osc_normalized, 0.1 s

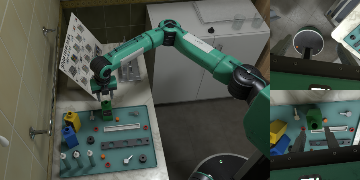R 502 -624 180, 0 -1 -100, -93 36 0, 47. L 578 -17 361, 0 0 -100, 0 -100 0, 110. Base. Camera 793 47 1175, -34 -50 -79, -83 56 0

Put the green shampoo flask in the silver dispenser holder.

[-0.001, -0.008, -0.060, 0.000, 0.000, 0.000, 0.15, 0.000, 0.000, 0.000, 0.000, 0.000, 0.000, -1.00, 0.000, 0.000, 0.000]
